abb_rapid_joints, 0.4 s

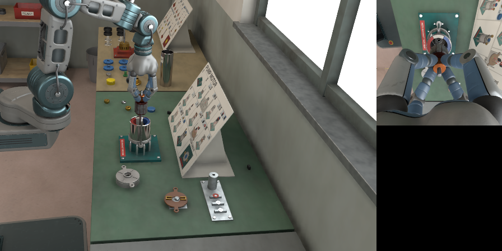R joints 51 -71 3 115 0 63 70, 464 -18 232, 0 0 -100, 65 -76 0, 16, tips 0 -17 156, 17 0 157, 0 18 157, -18 0 157. Torso joints 580. Base. Camera 242 -1373 919, 25 83 -50, 97 -24 8
MoveAbsJ [50.6,-71.1,2.5,114.6,0.3,63.0,69.6], vmax, fine, tool0;
g_MoveTo 16.4;
Set_thumb [0.0,-17.4,156.1];
Set_index [17.4,0.0,156.7];
Set_middle [0.0,18.0,157.4];
Set_ring [-18.0,0.0,157.1];
Set_torso [580.3];
Set_base [0.0,0.0,0.0];

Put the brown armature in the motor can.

MoveAbsJ [52.2,-73.2,6.4,117.9,0.3,55.8,70.0], vmax, fine, tool0;
g_MoveTo 2.0;
Set_thumb [0.0,12.4,135.4];
Set_index [-26.6,1.0,118.7];
Set_middle [-1.0,-29.0,116.4];
Set_ring [28.0,1.0,118.1];
